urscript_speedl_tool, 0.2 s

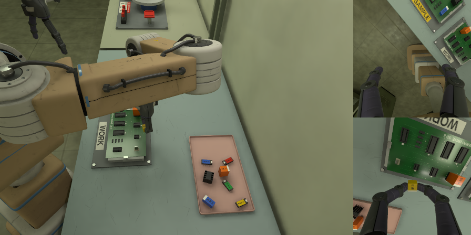R -72 640 528, -1 100 2, -34 -2 94, 13, tips 0 -15 145, 0 15 146. L -403 450 722, 0 100 0, 83 0 -56, 126, tips 0 75 146, 0 -74 147. Base. Camera 724, 4 74 67, 100 -5 0

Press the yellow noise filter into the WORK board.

speedl(in_tool([0.134, 0.040, 0.070, -0.02, 0.00, 0.92]), a=5) # right
rq_move(254) # right
set_thumb([0.000, 0.000, 0.000]) # right
set_index([0.000, 0.000, 0.000]) # right
speedl(in_tool([0.000, -0.002, 0.000, 0.00, 0.00, 0.00]), a=5) # left
rq_move(0) # left
set_thumb([0.000, 0.000, 0.000]) # left
set_index([0.000, 0.000, 0.000]) # left
set_base([0.000, 0.000, 0.00])
